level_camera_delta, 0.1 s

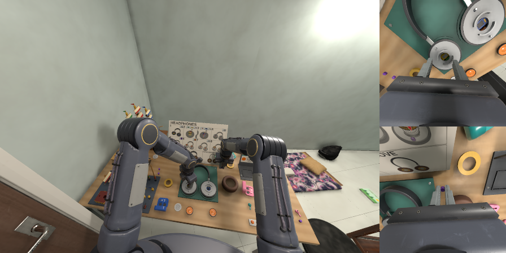R 219 762 501, -1 100 0, 99 1 -13, 11. L -11 736 380, 0 100 1, 55 0 -83, 51. Base. Camera 808, 0 63 78, 100 0 0

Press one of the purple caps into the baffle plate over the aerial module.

R472471472500499499489 L461473523500512500500 B500500500
